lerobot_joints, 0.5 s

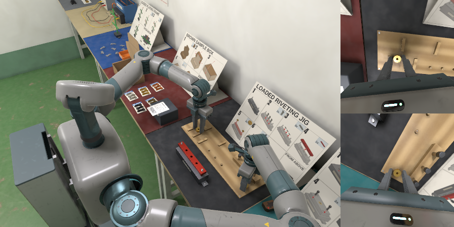R joints 96 44 -99 113 -88 83 -44, 558 -218 842, 0 0 -100, 92 38 0, 36. L joints 93 36 -95 109 91 -86 86, 569 156 847, 0 0 -100, 24 -97 0, 35. Torso joints 596. Base. Camera 28 -600 1804, 33 66 -68, 87 -49 -4
{"right_j1.pos": 96.0, "right_j2.pos": 44.3, "right_j3.pos": -99.5, "right_j4.pos": 112.9, "right_j5.pos": -88.4, "right_j6.pos": 83.4, "right_j7.pos": -44.4, "right_grip.pos": 28, "left_j1.pos": 93.2, "left_j2.pos": 36.3, "left_j3.pos": -94.9, "left_j4.pos": 109.2, "left_j5.pos": 91.2, "left_j6.pos": -86.3, "left_j7.pos": 86.4, "left_grip.pos": 27, "t1.pos": 595.9, "forward.pos": 0.0, "left.pos": 0.0, "turn_left.pos": 0.0}

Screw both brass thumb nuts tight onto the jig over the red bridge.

{"right_j1.pos": 95.9, "right_j2.pos": 44.6, "right_j3.pos": -99.3, "right_j4.pos": 112.9, "right_j5.pos": -88.2, "right_j6.pos": 83.1, "right_j7.pos": -44.7, "right_grip.pos": 0, "left_j1.pos": 93.2, "left_j2.pos": 36.3, "left_j3.pos": -94.9, "left_j4.pos": 109.1, "left_j5.pos": 91.3, "left_j6.pos": -86.3, "left_j7.pos": 86.3, "left_grip.pos": 0, "t1.pos": 595.9, "forward.pos": 0.0, "left.pos": 0.1, "turn_left.pos": 0.0}
